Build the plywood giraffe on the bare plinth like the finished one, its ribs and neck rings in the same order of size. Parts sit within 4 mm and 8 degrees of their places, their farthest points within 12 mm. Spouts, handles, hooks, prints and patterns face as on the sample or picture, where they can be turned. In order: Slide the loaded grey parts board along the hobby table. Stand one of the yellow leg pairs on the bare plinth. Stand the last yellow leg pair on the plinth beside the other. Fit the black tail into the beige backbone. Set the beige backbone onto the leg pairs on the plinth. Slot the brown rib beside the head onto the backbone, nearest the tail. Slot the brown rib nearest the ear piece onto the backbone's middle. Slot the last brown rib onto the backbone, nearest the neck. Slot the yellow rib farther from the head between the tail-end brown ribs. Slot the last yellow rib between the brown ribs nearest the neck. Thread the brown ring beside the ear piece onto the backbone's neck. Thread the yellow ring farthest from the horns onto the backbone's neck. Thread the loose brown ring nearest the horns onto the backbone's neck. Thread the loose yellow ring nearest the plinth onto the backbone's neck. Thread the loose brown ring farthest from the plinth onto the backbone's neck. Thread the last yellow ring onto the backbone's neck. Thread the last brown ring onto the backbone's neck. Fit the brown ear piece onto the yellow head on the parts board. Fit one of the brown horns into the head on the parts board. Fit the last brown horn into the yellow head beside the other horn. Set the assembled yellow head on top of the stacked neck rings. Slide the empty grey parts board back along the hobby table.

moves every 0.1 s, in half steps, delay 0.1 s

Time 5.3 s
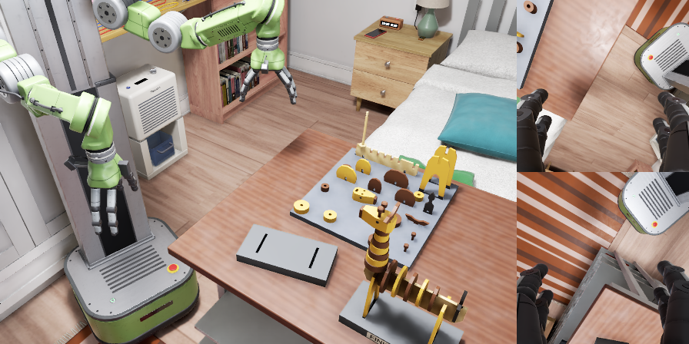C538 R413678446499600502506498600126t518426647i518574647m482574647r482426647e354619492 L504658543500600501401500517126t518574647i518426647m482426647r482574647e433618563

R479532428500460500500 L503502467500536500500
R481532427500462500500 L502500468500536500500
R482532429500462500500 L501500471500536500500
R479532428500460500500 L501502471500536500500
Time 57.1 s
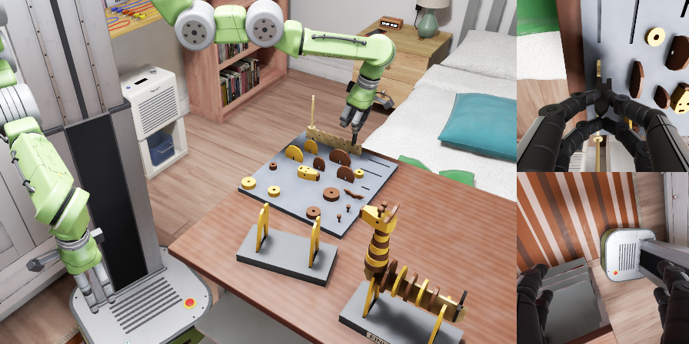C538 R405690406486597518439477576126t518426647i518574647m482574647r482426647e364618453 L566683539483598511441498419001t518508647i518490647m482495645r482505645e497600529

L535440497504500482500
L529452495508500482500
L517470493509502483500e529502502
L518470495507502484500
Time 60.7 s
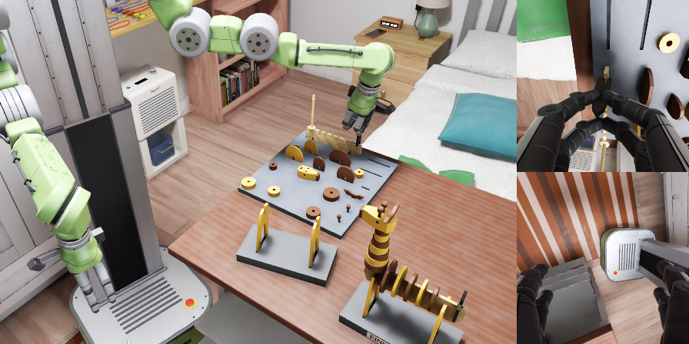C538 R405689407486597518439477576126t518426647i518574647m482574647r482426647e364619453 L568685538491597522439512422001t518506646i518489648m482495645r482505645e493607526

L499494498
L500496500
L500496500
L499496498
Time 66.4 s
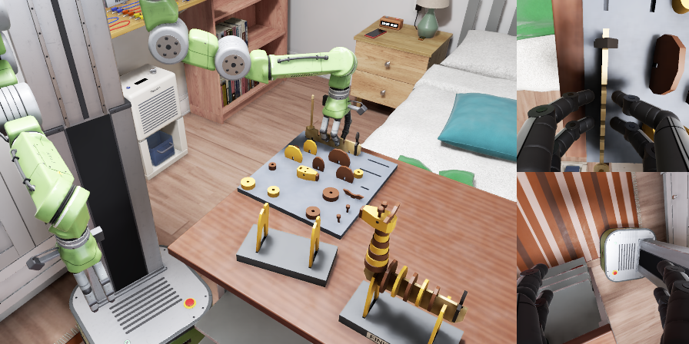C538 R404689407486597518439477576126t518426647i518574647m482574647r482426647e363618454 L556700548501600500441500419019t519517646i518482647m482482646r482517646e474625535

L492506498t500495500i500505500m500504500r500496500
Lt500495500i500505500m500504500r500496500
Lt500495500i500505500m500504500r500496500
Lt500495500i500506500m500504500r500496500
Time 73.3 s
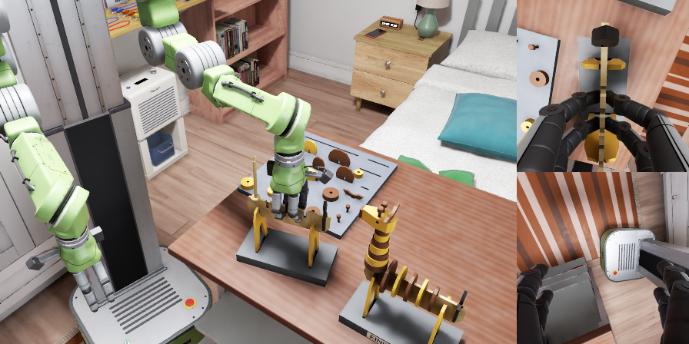C538 R404689407486597518439477576126t518426647i518574647m482574647r482426647e363618454 L515675437504600499462501407000t518507646i518492646m482492645r482507645e459611493

L502510499
L497512499
L496512500
L496510500
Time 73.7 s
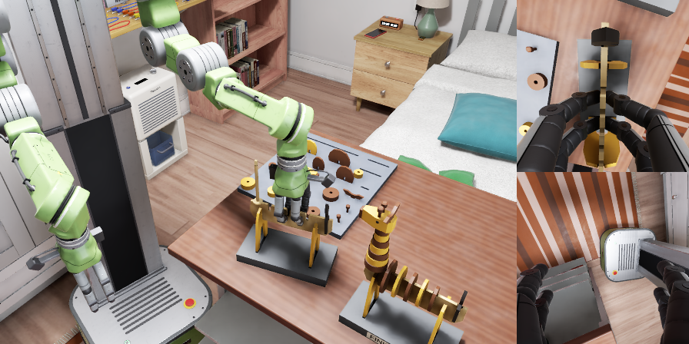C538 R404689407486597518439477576126t518426647i518574647m482574647r482426647e363618454 L516677436504600499462501407000t518507646i518492646m482492645r482507645e460612493

L494512501
L494512501
R496502500 L496500500
hold
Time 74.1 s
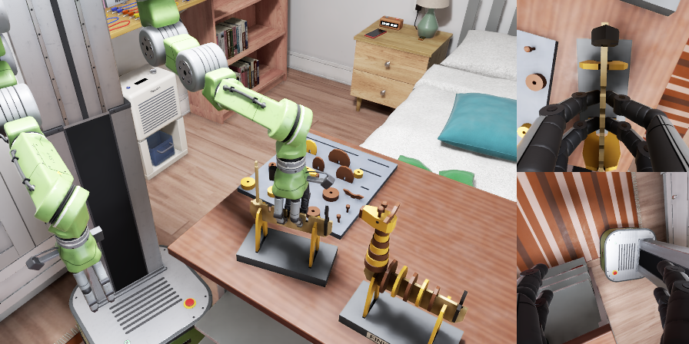C538 R404689407486597518439477576126t518426647i518574647m482574647r482426647e363618454 L516678436504600499462501407000t518507646i518492646m482492645r482507645e460613493

hold
hold
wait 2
L497498499t500478487i500530483m500528483r500472483
Lt500490495i500515494m500514494r500486494
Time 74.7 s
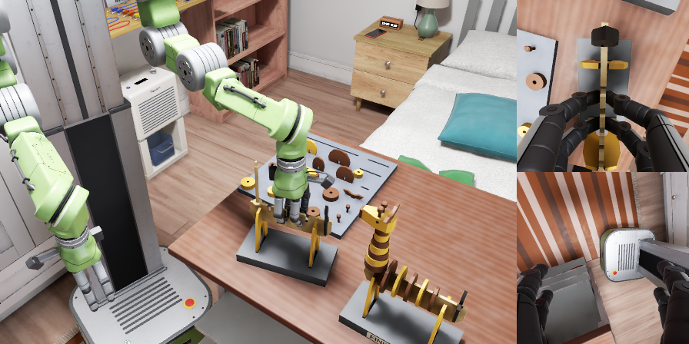C538 R404689407486597518439477576126t518426647i518574647m482574647r482426647e363618454 L516678436504600499462501407000t518507646i518492646m482492645r482507645e460612493

Lt500501500i500501500m500501500r500500501
Lt500501500i500499500m500499500r500501500
Lt500501499i500499499m500499499r500501499
L496498500t500501499i500498499m500498499r500501499
L496488500t500503499i500497499m500497499r500503499
L497474499t500508500i500492499m500492500r500508500
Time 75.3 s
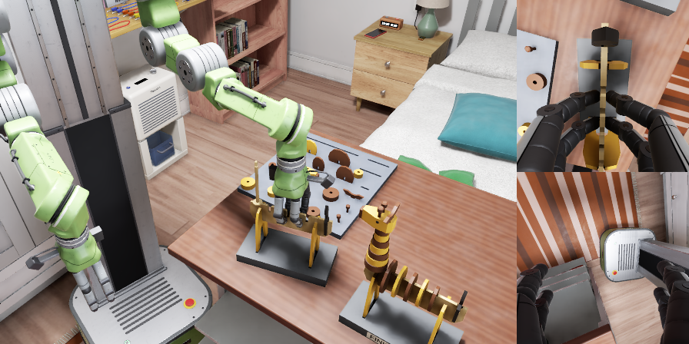C538 R404689407486597518439477576126t518426647i518574647m482574647r482426647e363618454 L516677436504600499462501407005t518510646i518489647m482489645r482510646e460612493

L497456499t500507501i500493500m500493501r500507501
L497442502t500503501i500497501m500497501r500504501
L501452513502502503500m500500501
L505472534504502507500
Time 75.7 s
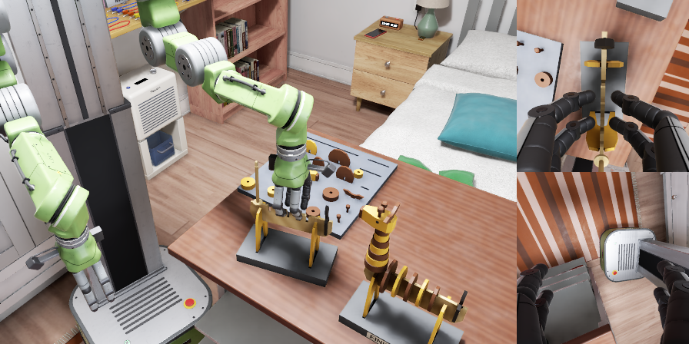C538 R404689407486597518439477576126t518426647i518574647m482574647r482426647e363618454 L516669437505600499462501407019t518517647i518483646m482483646r482516646e459608493

R499502498 L513494561508504510500
L519510583510508513500
L524522597511508516500
L524524601511508516500
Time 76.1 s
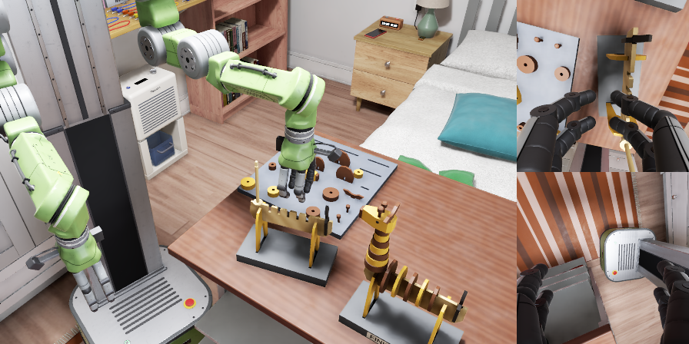C538 R404689407486597518439477576126t518426647i518574647m482574647r482426647e363618454 L519666449498600503459502409017t518516647i518484647m482484646r482517646e461606498

L522528602511508516500
L522528602511508516500
L524528601510508517500
L524526601510508517500
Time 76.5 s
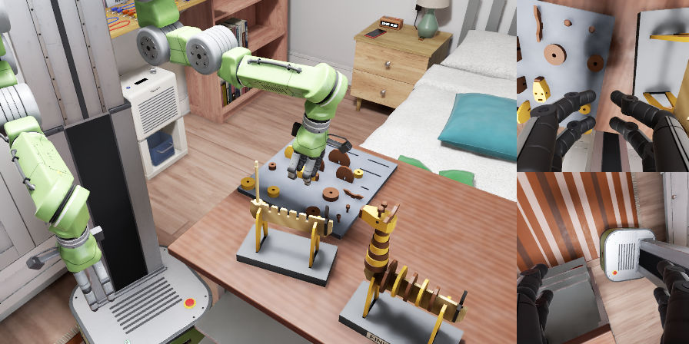C538 R404689407486597518439477576126t518426647i518574647m482574647r482426647e363618454 L525672471486598511453503412017t518516647i518484647m482484646r482516646e466606504

L522528602511510516500
L520526601511510516500
L520526601510508517500
L519526599509508516500
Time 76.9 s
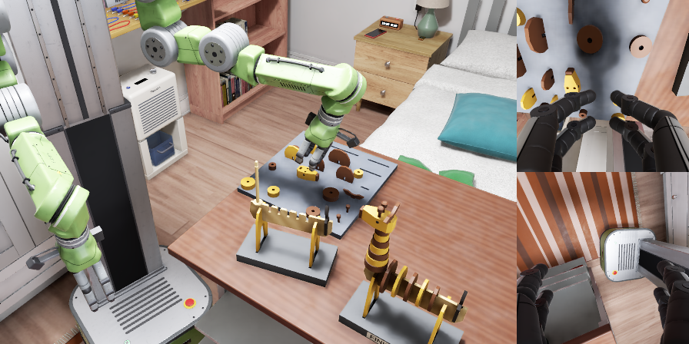C538 R404689407486597518439477576126t518426647i518574647m482574647r482426647e363618454 L531678493474594519447503415017t518516647i518484647m482484646r482516646e473607509

L518524593508508514500
L514522584508506514500
L510518568507504512500
L504516553505504509500
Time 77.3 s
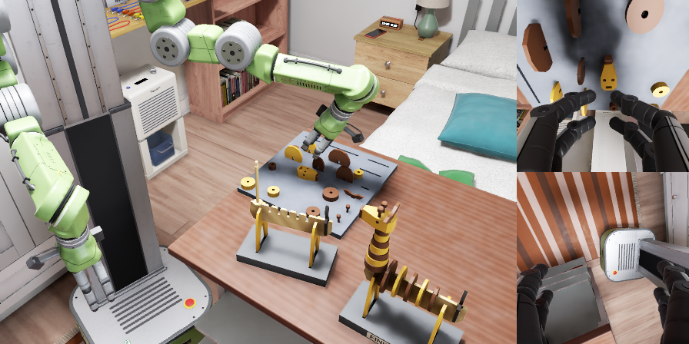C538 R404689407486597518439477576126t518426647i518574647m482574647r482426647e363618454 L536683513463589526443500418017t518516647i518484647m482484646r482516646e481608514

L500514532
L495512516503502501500
hold
hold
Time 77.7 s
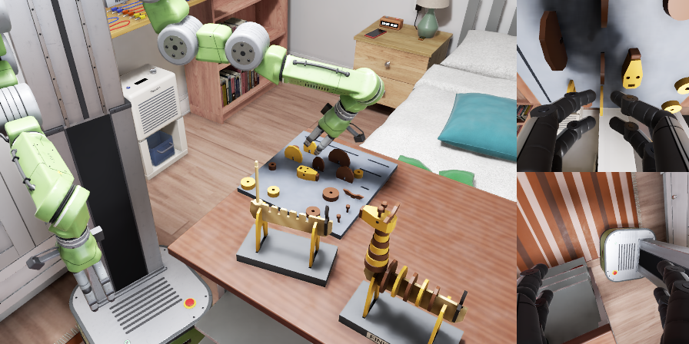C538 R404689407486597518439477576126t518426647i518574647m482574647r482426647e363618454 L538686521459587529441499419017t518516647i518484647m482484646r482516646e486609516

hold
Re507496505 L490514499e530520509
L488530500
L488534500
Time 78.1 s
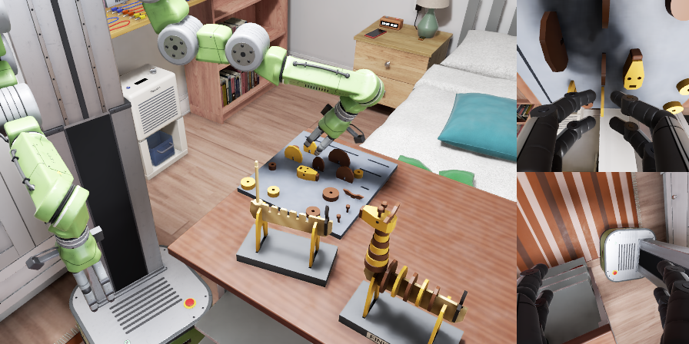C538 R404689407486597518439477576126t518426647i518574647m482574647r482426647e363618454 L538687521460587529441500419017t518516647i518484647m482484646r482516646e486611516

L491530500t500497500i500503500m500502500r500498500
L490522499t500495500i500506500m500505500r500496500
L490510499t500495500
L488502500t500495500i500506500m500505500r500496500
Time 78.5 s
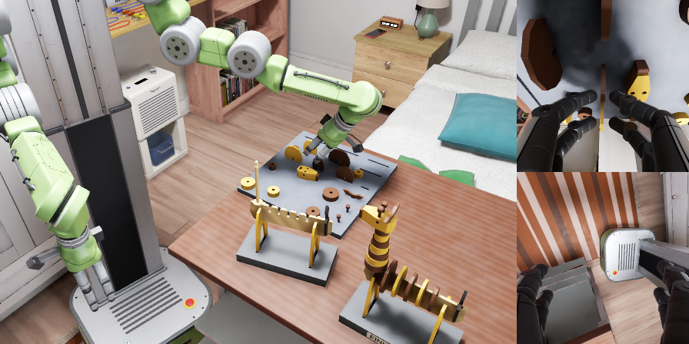C538 R404689407486597518439477576126t518426647i518574647m482574647r482426647e363618454 L538695521459586529441500419012t518514647i518486647m482485646r482515646e487615516

Lt500495500i500506500m500505500r500496500
Lt500495500i500506500m500505500r500496500
Lt500500499i500501499m500505500r500496500
Lt500500499m500505500r500496500
